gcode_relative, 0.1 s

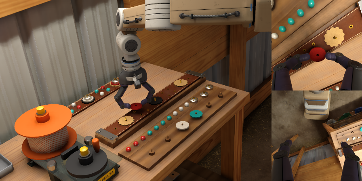R 284 16 304, 0 0 -100, 0 100 0, 126, tips 0 -74 146, 0 74 147. L 398 552 51, 0 0 -100, 13 99 0, 35, tips 0 28 130, 0 -23 130. Base. Camera -618 887 717, 83 -28 -49, -37 -92 -11

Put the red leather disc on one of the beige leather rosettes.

T2 G91 G1 X-6.6 Y12.7 Z-0.1 A0.2 B-0.4 C-3.0 S20.1
